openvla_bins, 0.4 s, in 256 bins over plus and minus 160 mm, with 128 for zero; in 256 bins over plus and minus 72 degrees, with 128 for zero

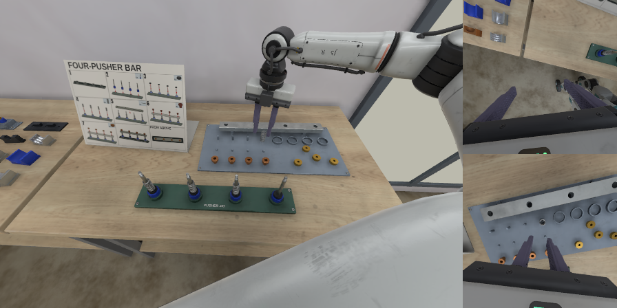R 108 -83 575, 0 65 76, 92 29 -25, 36. L -526 87 218, 0 64 77, 94 -26 22, 128. Base. Head -20 50. Camera 479, 0 -64 -77

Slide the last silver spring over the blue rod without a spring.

142 114 158 128 128 128 72 128 128 128 128 128 128 255 128 128 128 128 128
